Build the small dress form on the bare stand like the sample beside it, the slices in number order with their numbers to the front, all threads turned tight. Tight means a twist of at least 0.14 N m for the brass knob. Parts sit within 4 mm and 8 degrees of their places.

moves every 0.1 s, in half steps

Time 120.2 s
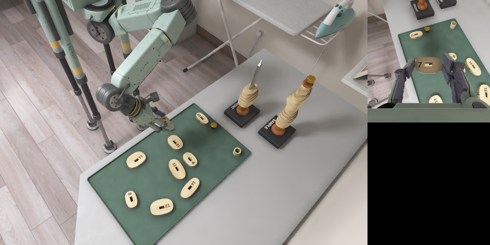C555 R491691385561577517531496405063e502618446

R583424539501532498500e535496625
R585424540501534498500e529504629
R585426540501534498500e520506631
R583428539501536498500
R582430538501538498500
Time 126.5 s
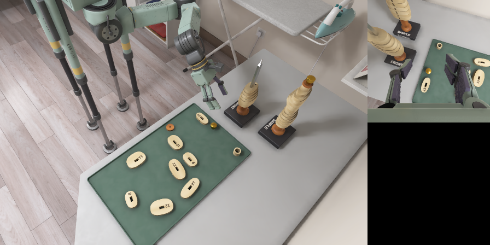C555 R539687403554577465450496414076e509661516

R441520402500474500500
R438520402500474500500
R437520407500476500500
R430520406500476500500
R428522409500474500500e503462358
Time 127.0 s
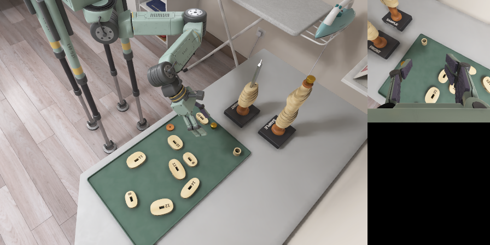C555 R523692379560577478470496405076e518656480

R427520414498474499500e486430361
R424520414498474499500e468412357
R422520417499476502500e455422362
R418520419499476502500e445452362
R417520424499474502500e437472369
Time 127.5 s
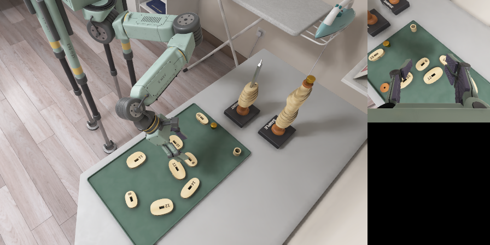C555 R503697357564576492493496400076e510639444

R411522425499474502500e427476374
R411520429500476500500e421484385
R408520432500476500500e418504392
R407524431499474502500e407506397
R407528431499474502500e395502403
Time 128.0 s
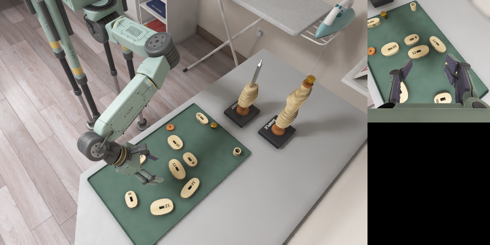C555 R480704339564577508517496402076e488637413

R410530434498476499500e391510412
R413534439498478499500e391524422
R423542446500480500500e396532436
R437546454499484502500e411540449
R458542466497490500500
